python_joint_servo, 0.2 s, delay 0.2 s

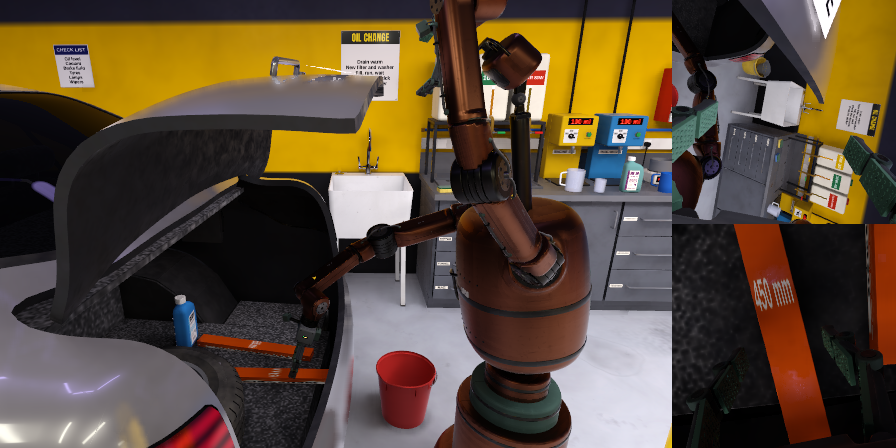R joints 83 20 -90 38 -98 52 42, 778 -34 581, 30 1 -95, 0 -100 0, 88. L joints 137 62 -33 54 -58 103 -108, 404 124 1589, 29 -84 -45, -7 -49 87, 138. Torso joints 258. Camera 580 1313 1563, 3 -95 -31, -100 -3 0
right.servo_j([1.443, 0.343, -1.573, 0.671, -1.710, 0.913, 0.726])
right.gripper.move(0.088)
left.servo_j([2.394, 1.083, -0.575, 0.939, -1.021, 1.800, -1.890])
left.gripper.move(0.138)
torso.move(0.258)

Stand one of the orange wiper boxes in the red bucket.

right.servo_j([1.390, 0.257, -1.557, 0.502, -1.697, 0.864, 0.630])
right.gripper.move(0.040)
left.servo_j([2.393, 1.083, -0.575, 0.941, -1.021, 1.799, -1.889])
